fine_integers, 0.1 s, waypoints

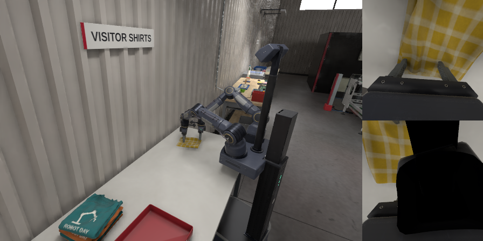R 513 -45 47, 0 -1 -100, 60 -80 1, 55. L 633 41 15, 0 -1 -100, -60 80 -1, 82. Base. Camera -443 1265 889, 62 -68 -39, -72 -69 4
51293,-4529,4739,29659,9932,-67,5522,63258,4059,1523,9927,-29769,117,8194,0,0,0

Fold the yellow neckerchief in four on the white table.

51541,-4639,5092,29663,9917,49,5775,63199,4083,1322,9996,-29811,139,8222,-1,2,5
